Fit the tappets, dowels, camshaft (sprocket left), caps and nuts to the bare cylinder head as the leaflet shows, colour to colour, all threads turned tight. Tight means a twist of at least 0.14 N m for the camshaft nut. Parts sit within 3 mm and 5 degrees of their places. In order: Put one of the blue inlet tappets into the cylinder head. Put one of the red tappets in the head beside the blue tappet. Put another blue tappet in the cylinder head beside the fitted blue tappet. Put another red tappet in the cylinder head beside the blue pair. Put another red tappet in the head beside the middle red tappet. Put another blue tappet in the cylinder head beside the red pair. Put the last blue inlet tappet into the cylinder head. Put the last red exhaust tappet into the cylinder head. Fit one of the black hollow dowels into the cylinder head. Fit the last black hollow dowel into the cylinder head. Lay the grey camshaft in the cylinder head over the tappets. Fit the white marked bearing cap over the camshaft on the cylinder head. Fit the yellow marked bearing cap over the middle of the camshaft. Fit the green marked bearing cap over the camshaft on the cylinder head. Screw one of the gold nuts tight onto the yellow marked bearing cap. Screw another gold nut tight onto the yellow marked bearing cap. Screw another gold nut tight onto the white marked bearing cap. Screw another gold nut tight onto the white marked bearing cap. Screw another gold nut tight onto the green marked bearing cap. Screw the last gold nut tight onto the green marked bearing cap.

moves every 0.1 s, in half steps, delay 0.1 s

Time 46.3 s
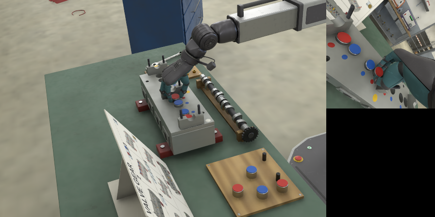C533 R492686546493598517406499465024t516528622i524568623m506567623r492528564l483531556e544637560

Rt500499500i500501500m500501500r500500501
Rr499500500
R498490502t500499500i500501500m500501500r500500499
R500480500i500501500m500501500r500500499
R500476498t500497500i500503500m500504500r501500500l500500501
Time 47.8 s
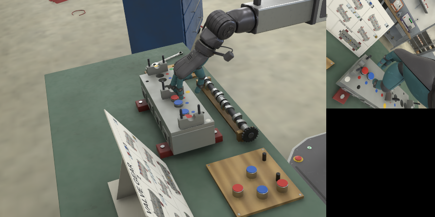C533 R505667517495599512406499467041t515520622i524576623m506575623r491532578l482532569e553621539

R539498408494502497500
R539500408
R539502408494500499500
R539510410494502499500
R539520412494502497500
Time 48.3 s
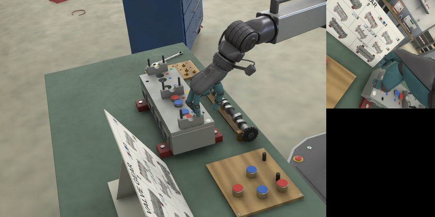C533 R517667491497600507405499469041t515520622i524576623m506575623r491532578l482532570e561620518

R536534416494500497500
R534546421494500497500
R528558433
R525564441494502499500
R525570445494502497500
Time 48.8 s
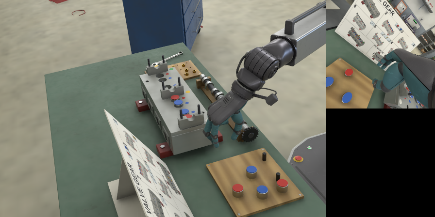C533 R526680469499600504405500470041t515520622i524576623m506575623r491532578l482532570e569629499

R522572448494500497500
R517564458
R514554467496502500500
R509536479
R505522491
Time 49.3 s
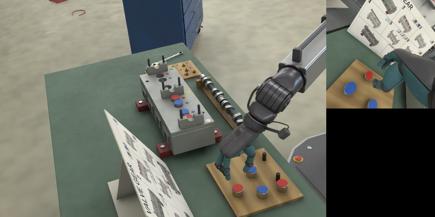C533 R532697456500600500404500471041t515520622i524576623m506575623r491532578l482532570e573645488

R502510498
hold
hold
R496516502500498500500
R494534501
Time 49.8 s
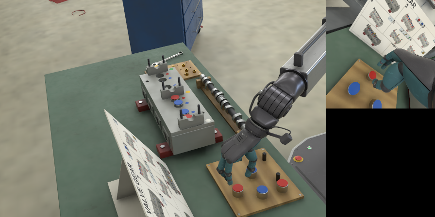C533 R532700455500600500404500471041t515520622i524576623m506575623r491532578l482532570e574648487

R494536501
R496530502
R500526502
R500524500
R498514500
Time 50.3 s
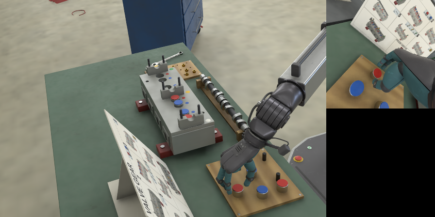C533 R532709455500600500404500470041t515520622i524576623m506575623r491532578l482532570e573656487

hold
hold
R500498502
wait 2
Rt500503500i500497500m500497500
Rt500507500i500493500m500493500
Rt500510500i500490500m500490500
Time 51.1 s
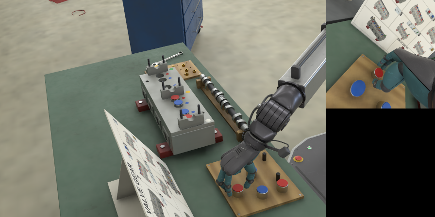C533 R532710455500600500404500470038t515521622i524574623m506574623r491532578l482532570e573657487

Ri500491500
Rt500504499i499498499m500498499r500500499l501500500
Rt501509497i499497499m500497498r500499496l501499497
Rt502513496i499495499m500495498l502499496
Ri499494499r500499496
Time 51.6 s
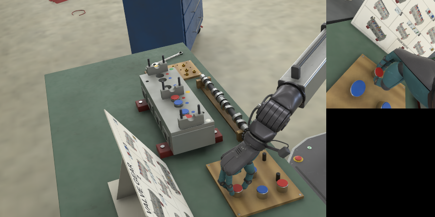C533 R532710455500600500404500470025t515528622i524568623m506567622r491531577l482532568e573657487

R500494502t501512497i499492499m500493498r500499496l502500496
R498486502r500499496l501499496
R498474502r500499496l501499496
R498460502t501513496r500499496l501499496
R500440502r500499496
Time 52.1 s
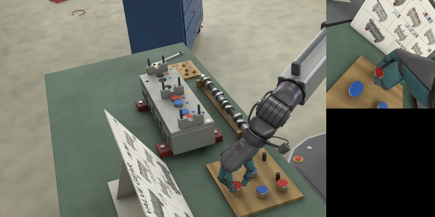C533 R532706455500600500404500470024t515528622i524567623m506567623r492530572l484530562e573655487

R500420500
R500404500r500499496l500500498
R498394502
R495392505r500500496l500501499
R495392511
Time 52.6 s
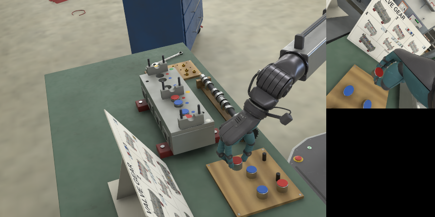C533 R532681455500600500404500470024t515528622i524567623m506567623r492528567l483530558e573635487

R489404527
R478424548r500500497l500501500
R469448571
R461472588
R458488598
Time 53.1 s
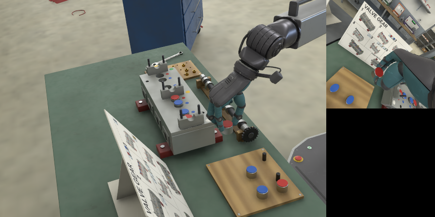C533 R526661468500600500405500470024t515528622i524567623m506567623r492528565l483531557e569615496

R458496602
R455500603
R456500599
R458500602502500498500
R457500604
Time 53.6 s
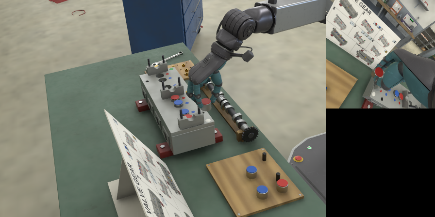C533 R515660496500600500405500470024t515528622i524567623m506567623r492528565l483531557e560614521

R456500601
R456498601
R458498602
R458500602
R458500602
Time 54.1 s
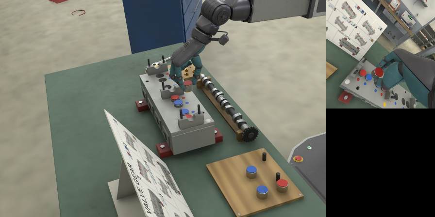C533 R502660526501600500405501470024t515528622i524567623m506567623r492528565l483531557e549614550

R456500601
R456500601
R458504602
R463514592
R469530577
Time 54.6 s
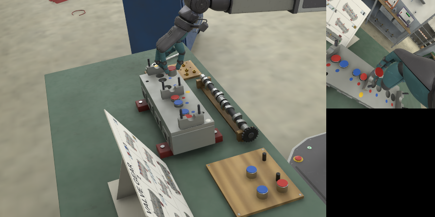C533 R491661552500600500405500470024t515528622i524567623m506567623r492528565l483531557e541614569

R477548554
R487562527
R495566509
R498556502
R500540500
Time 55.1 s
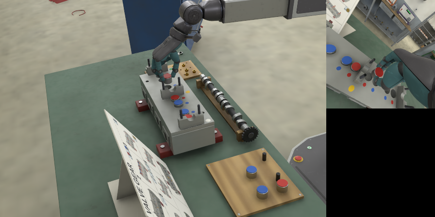C533 R487676561501600500405501470024t515528622i524567623m506567623r492528565l483531557e536626579

R500518500
hold
R500498502
hold
R502506498498500502500
R506518497494500503500
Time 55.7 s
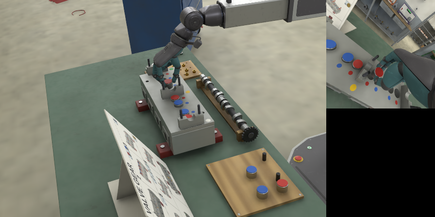C533 R487679561500600500405500470024t515528622i524567623m506567623r492528565l483531557e536631579

R508520497494500501500
R504514498
R498508500
R496506502
R498510502
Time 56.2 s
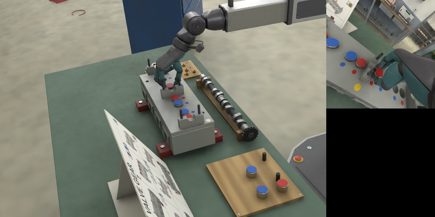C533 R488683560499600497405498470024t515528622i524567623m506567623r492528565l483531557e538634580

R500516502
R500514502
hold
hold
R500500500
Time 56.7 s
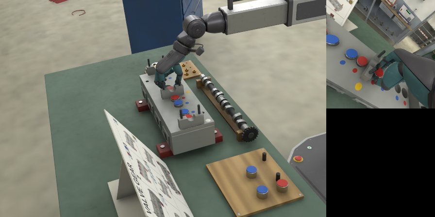C533 R488686561499600497405498470024t515528622i524567623m506567623r492528565l483531557e538637580

hold
hold
Rt501509498i500494499m500495499
R498500502500498500500t500503500i500498500m500498500r500500499
Rt500499500i500501500m500501500r500500501l501500500
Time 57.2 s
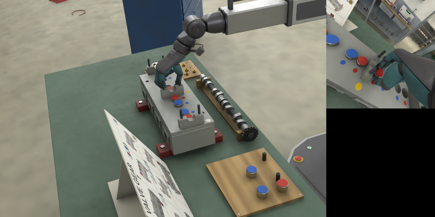C533 R488686561499600497405498470025t515528622i524567623m506567623r492528565l483531557e538637580

R500496500r499500500l500500499
R500488500500502500500i499501500r500500499l499500500
R500476500t500499500i500501500m500501500r500500499l500500501
R500462502t500497500i500504500m500503500r500500501l500500502
R500452502t500493500i500507500m500507500r500500505l500500505
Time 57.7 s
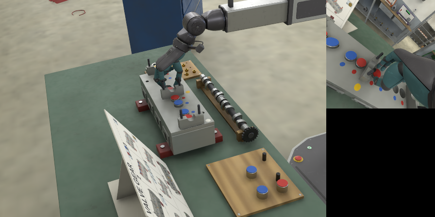C533 R488682561499600497405498470028t515526622i524569623m506569623r492528565l482531556e538635580

R500442498r500502509l500500507
R503436490l500500510
R515444472r499502507l500501507
R532458449r499501505l500501506
R545476431l500501502
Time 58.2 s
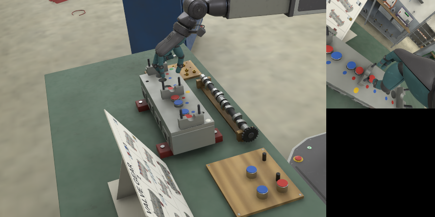C533 R491667556499600497405498470041t515520622i524576623m506575623r491530575l482532567e540622577

R554490416l500501502
R557496410l500500502
R557498408l500500502
R557500408
R557500408500500498500
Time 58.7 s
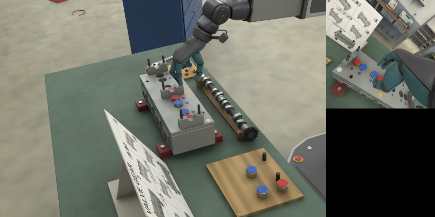C533 R506665532499600498405498470041t515519622i524576623m506575623r491531578l482532570e553619558

R557500408
R555500410500500500500
R557500410
R557500410
R557500410500500498500
